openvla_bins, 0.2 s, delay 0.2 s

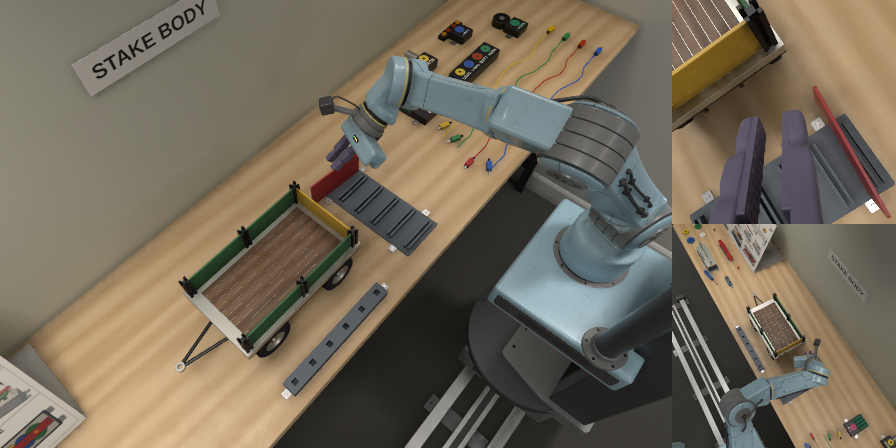R -4 -128 913, -64 62 47, -40 -78 48, 12. Base. Camera 1740, -2 -51 -86

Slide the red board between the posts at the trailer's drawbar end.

130 120 132 128 114 106 43 128 128 128
